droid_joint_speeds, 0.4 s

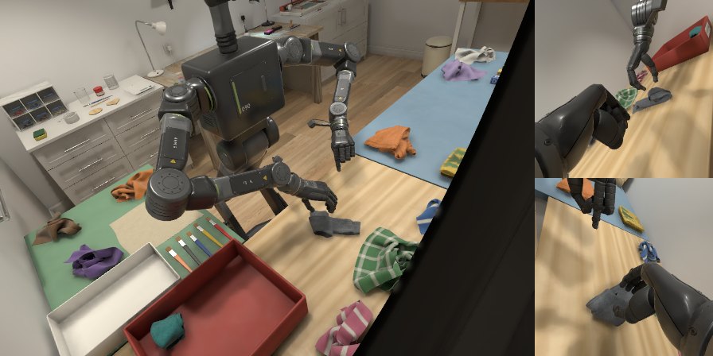R joints 77 43 -111 120 31 -36 51, 363 -45 878, 6 8 -100, 57 82 10, 36, tips 15 22 124, 21 72 125, 4 73 125, -12 73 122, -28 75 109. L joints 15 70 -63 131 -43 -14 90, 313 125 903, 37 -42 -83, -56 62 -56, 0, tips 21 -44 80, 17 -48 125, 6 -44 74, -10 -40 66, -22 -38 60. Torso joints 358. Base. Camera 843 -561 1619, -63 44 -64, 68 72 -17

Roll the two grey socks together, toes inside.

[-0.31, 0.28, 0.09, 0.06, -0.53, 0.26, 0.13, 0.63, 0.000, 0.000, 0.000, 0.000, 0.000, 0.000, 0.000, 0.000, 0.000, 0.000, 0.000, 0.000, 0.000, 0.000, 0.000, 0.01, 0.00, 0.00, 0.00, 0.01, 0.00, 0.00, 1.00, 0.000, 0.000, 0.000, 0.000, 0.000, 0.000, 0.000, 0.000, 0.000, 0.000, 0.000, 0.000, 0.000, 0.000, 0.000, -0.002, 0.000, 0.000, 0.000]
